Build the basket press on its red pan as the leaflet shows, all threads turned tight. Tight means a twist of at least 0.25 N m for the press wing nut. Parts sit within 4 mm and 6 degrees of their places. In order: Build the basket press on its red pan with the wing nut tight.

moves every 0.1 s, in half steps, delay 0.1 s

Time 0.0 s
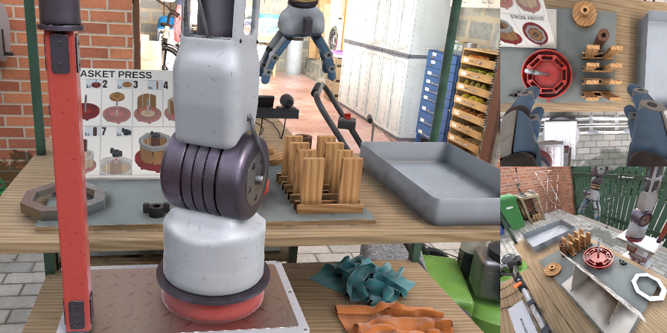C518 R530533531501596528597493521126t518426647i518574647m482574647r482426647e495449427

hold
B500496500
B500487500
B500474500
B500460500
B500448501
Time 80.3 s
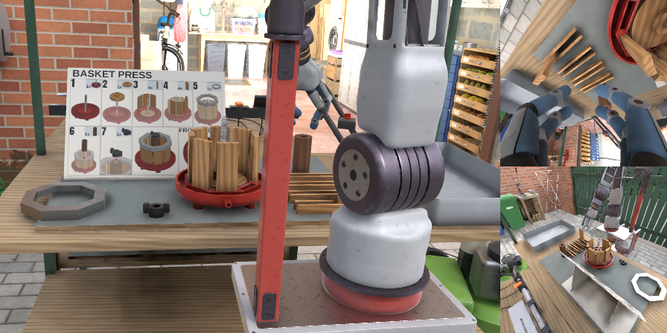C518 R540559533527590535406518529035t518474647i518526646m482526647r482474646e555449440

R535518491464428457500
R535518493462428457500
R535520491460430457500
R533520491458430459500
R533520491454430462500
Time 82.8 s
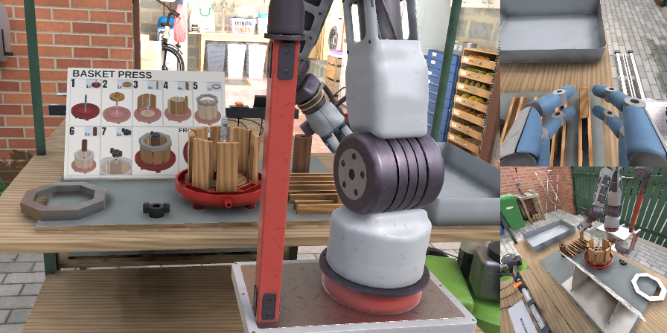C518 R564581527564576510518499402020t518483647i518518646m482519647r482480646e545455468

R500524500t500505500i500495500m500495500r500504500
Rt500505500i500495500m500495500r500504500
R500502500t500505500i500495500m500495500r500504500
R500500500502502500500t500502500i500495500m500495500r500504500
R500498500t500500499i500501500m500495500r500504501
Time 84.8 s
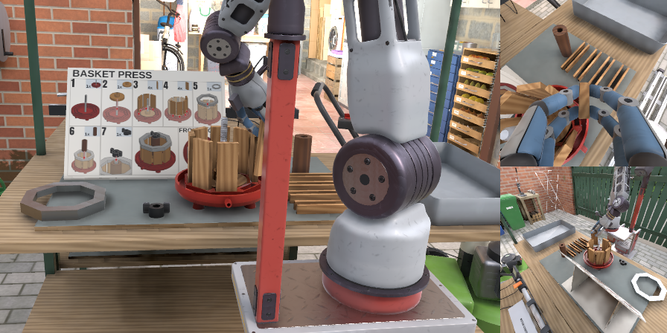C518 R511566529538580546578499437007t519490646i518513646m482511646r482488645e540452451

R466526501498486502500
R486520500
hold
hold
R500500500
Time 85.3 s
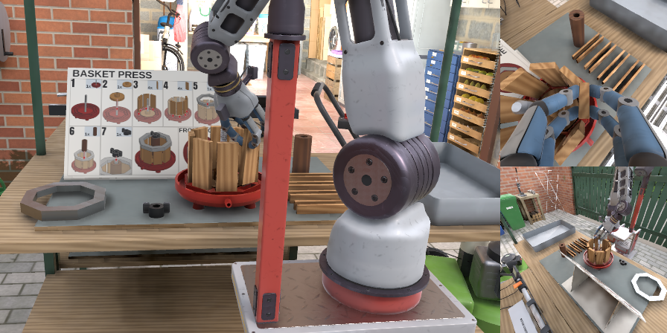C518 R506570528535581547581499442007t519490646i518513646m482511646r482488646e536453453

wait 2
R500502500502498500500
R500504500502496498500
R500506500501494496500i500459472m500460472r500537476
R500510500499492496500
R500512500502494498500
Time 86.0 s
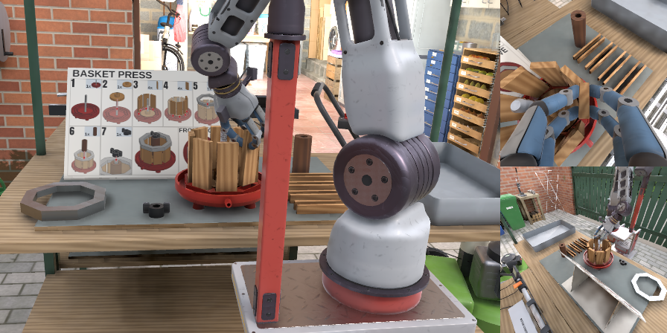C518 R506571529535580549583498444007t519490646i518513646m482512646r482488646e536453454

R500510500504496497500
R498510498506500497500
R497510496505500495500
R495512495505500495500
R497510494
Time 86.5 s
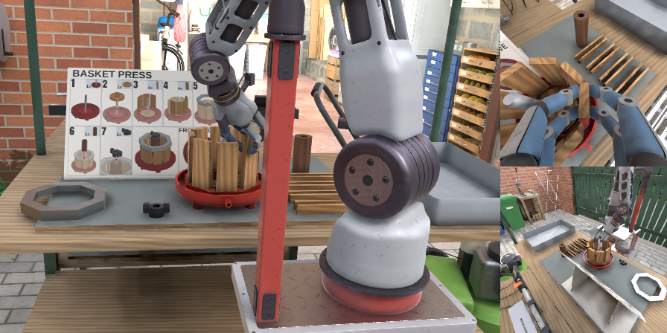C518 R506574528536577552584497446007t519490646i518513646m482511646r482488645e532454455

R497512496504500497500i500458471
R497510496
R498510498
R500508498502500500500
R500508500
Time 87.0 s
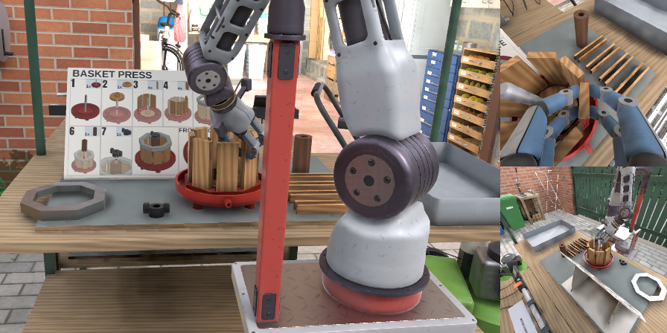C518 R506576527537576554584497446007t519490646i518513646m482511646r482488646e530455456

hold
hold
hold
R500500500
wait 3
R500502500t500519490i500472485m500473486r500524488
Rt500503499i500495499m500495499r500505499
Rt500499500i500500501m500500501r500500501
Ri500501500m500501500r500500499
R500496502t500500499r500500499
R500486500t500500499i500500499m500500499r500500499
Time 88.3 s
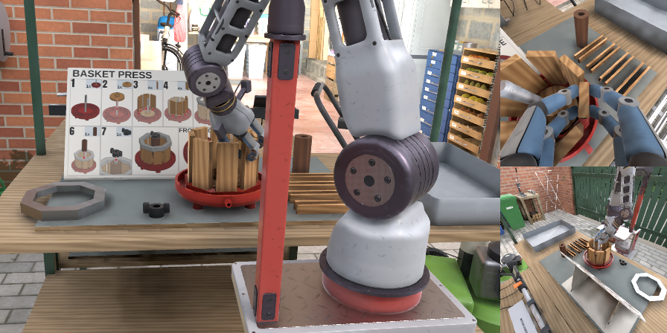C518 R505576527537575554584497446012t519487646i518515647m482514647r482486646e530455456

R500464500t500497500i500503499m500503499r500497500
R498448500498502502500t500491500i500508499m500508499r500492500
R488436498497508505500t500488500i500511499m500512499r500488500
R473438492493512509500t500487500i500512500m500512500r500487500
R445454483490516514500t500490501i500510501m500511501r500489501
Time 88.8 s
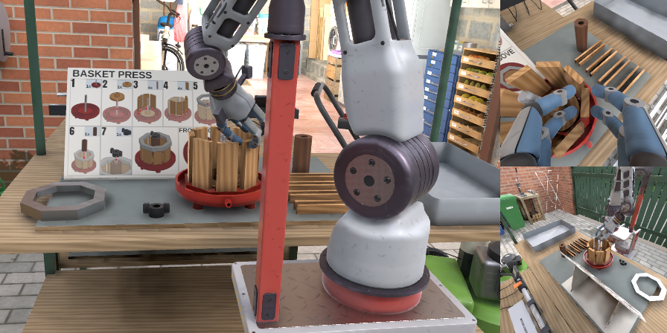C518 R504565527537577552583498444030t519477646i518523646m482523646r482477646e537452451

R420478479488520518500i500506501r500494501
R395508472486524518500r500497500
R380524466487526520500t500499500m500501500
R372536465487526520500
R374536465487526522500
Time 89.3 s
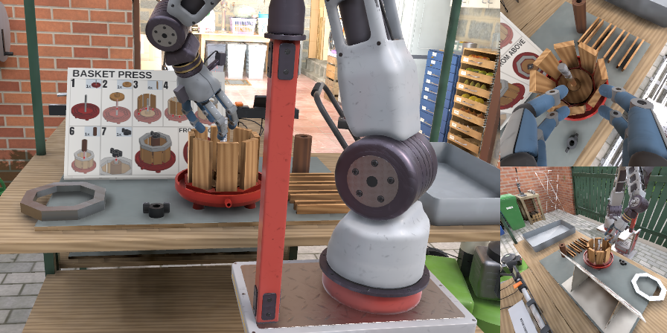C518 R480564520533587537570503429046t519469647i518531647m482531647r482469646e524457455

R374542465485524522500
R378546464485524522500
R380554466485526522500
R382560468487526522500
R384564467487526522500
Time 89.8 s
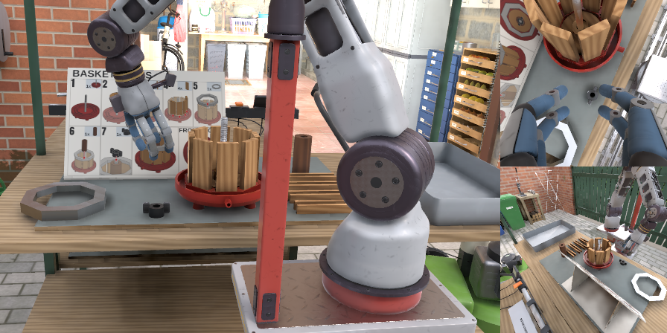C518 R446578509522596518550505413046t519469647i518531647m482531647r482469646e505467461

R384568467487526522500
R387568469485526524500
R387568469485524522500
R399562471487522520500
R412554476490520517500
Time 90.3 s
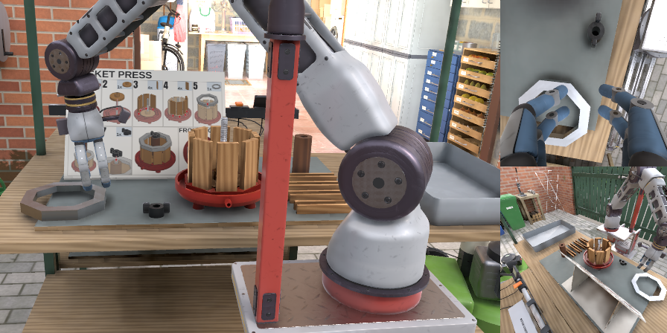C518 R417595501507600503529501404046t519469647i518531647m482531647r482469646e487482466

R437538482494514515500
R458526490495510511500
R481512497
hold
R500500500
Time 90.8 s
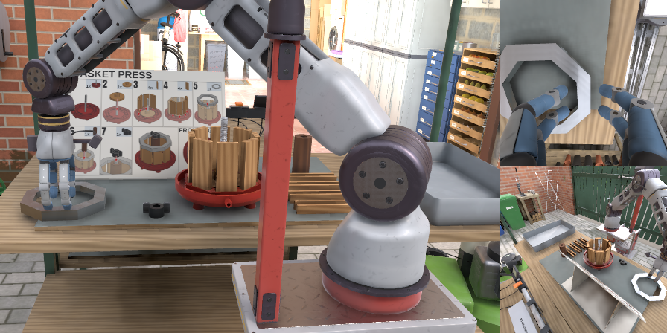C518 R408601498500600499521499402046t519469647i518531647m482531647r482469646e482488466

hold
hold
R500506500t500504500i500496500m500497500r500503500
R500516500t500505500i500495500m500495500r500505500
R500526500t500505500i500495500m500495500
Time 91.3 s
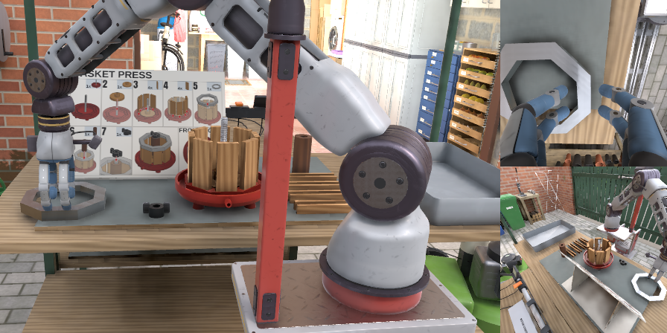C518 R408601498500600499522499402042t519471647i518529647m482530647r482470646e482488467

R502530500t500505500i500495500m500495500r500504500
R502530500t500505500i500495500m500495500r500504500
R500524500t500505500i500495500m500495500r500504500
Rt500505500i500495500m500495500r500504500
R500504500t500505500i500495500m500495500r500504500
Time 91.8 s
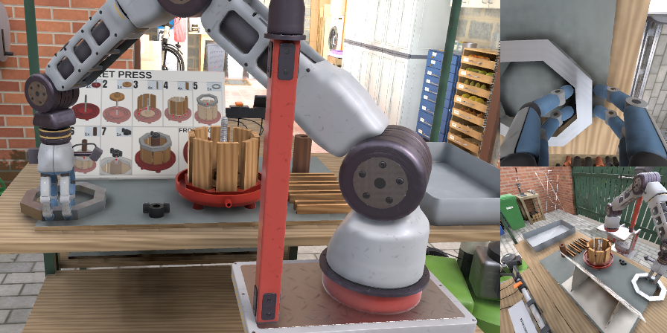C518 R408608498500600499522499402025t519480647i518521647m482521647r482477646e480491467

Rt500505500i500495500m500495500r500504500
Rt500505500i500495500m500495500r500504500
Rt500500499i500500499m500500499r500504501
Rt500500499i500500499m500501499r500504500
Rt500503499i500497499m500498499r500501500
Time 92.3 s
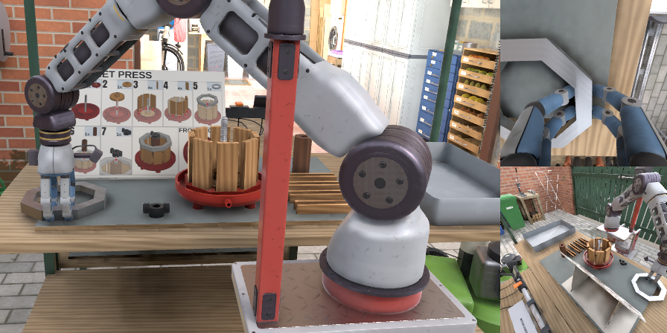C518 R408608498500600499522499402021t519482647i518519647m482520646r482482647e480491467

R500498500t500516494i500478492m500478492r500518492
R500490498t500528486i500461479m500461479r500535480
R500478500t500536479i500452467m500453468r500545469
R504456501i500454468m500455469
R513434504i500455469m500456470
R529412508502500500500r500545469
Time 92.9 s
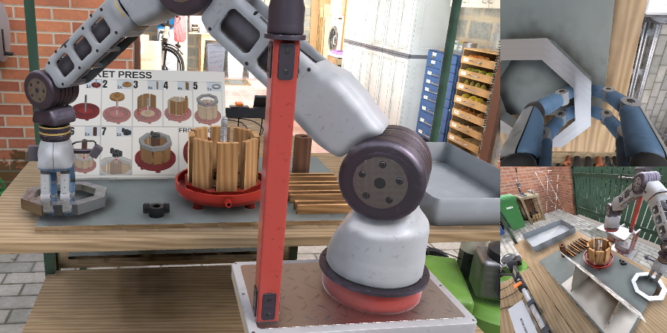C518 R408603498500600499522499402016t519484647i518516646m482515645r482483646e483487467

R548400512m500457472
R567392517502502500500
R580392521
R588394524504502499500
R590396522
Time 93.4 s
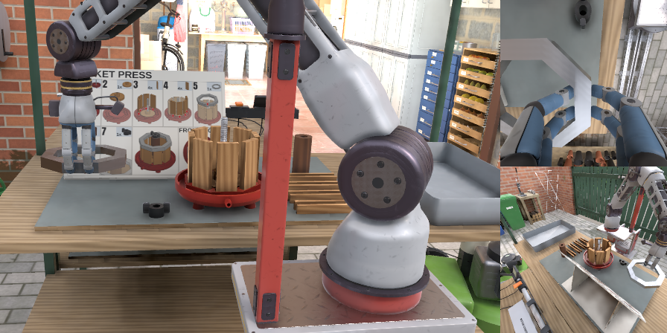C518 R425575503500600500521500402016t519484647i518516646m482515645r482483646e502470463

R590396522504502499500
R592400524
R594412525502502500500
R599430527
R605462528502502500500
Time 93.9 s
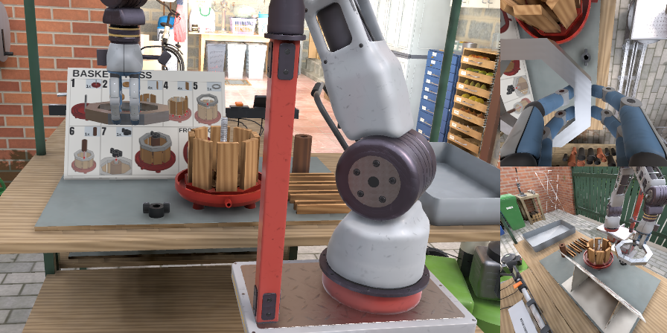C518 R449552509499600501519501402016t519484647i518516646m482515645r482483646e524457457

R611492529504502499500
R619520532
R623536531
R621544532
R611546529504502499500
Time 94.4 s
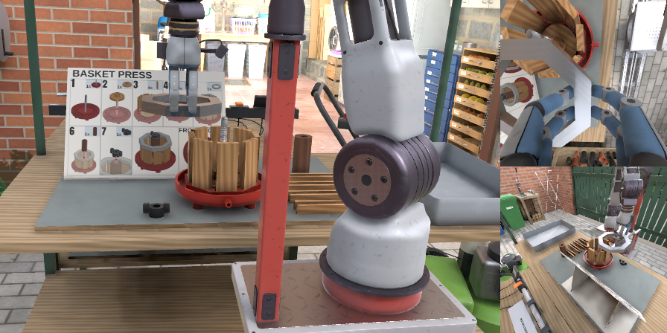C518 R476555516499600502518502402016t519484647i518516646m482515645r482483646e539452453

R590542524
R567534517
R538524511
R519514505t500535478i500456470r500545468
R504508501
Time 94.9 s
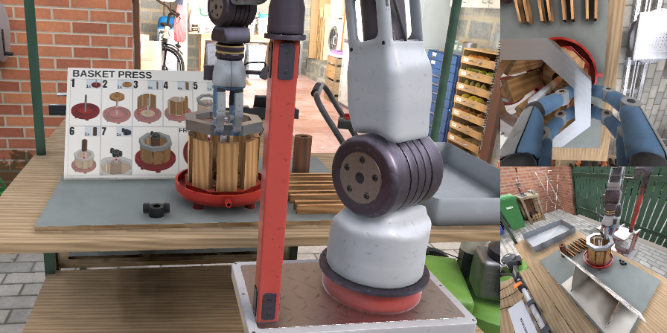C518 R493564520499600503517503402016t519484647i518516646m482515645r482483646e544452454

hold
hold
hold
R500498500502500500500
R500500498504500499500
R500504498
